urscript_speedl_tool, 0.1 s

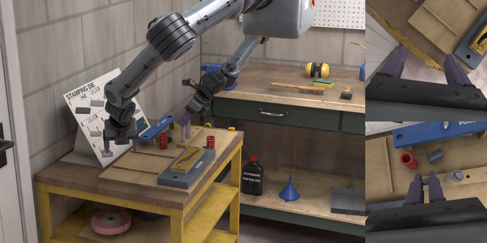R -3 756 2077, -54 81 21, 36 0 93, 15. L -200 689 1668, -9 82 57, 99 0 16, 76. Base. Camera 1710, 0 34 94, 100 1 0

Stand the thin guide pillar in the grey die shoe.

speedl(in_tool([0.017, 0.000, -0.024, 0.00, 0.00, 0.00]), a=5) # right
rq_move(255) # right
speedl(in_tool([0.000, 0.000, 0.000, 0.00, 0.00, 0.00]), a=5) # left
rq_move(50) # left
set_base([0.000, 0.000, 0.00])
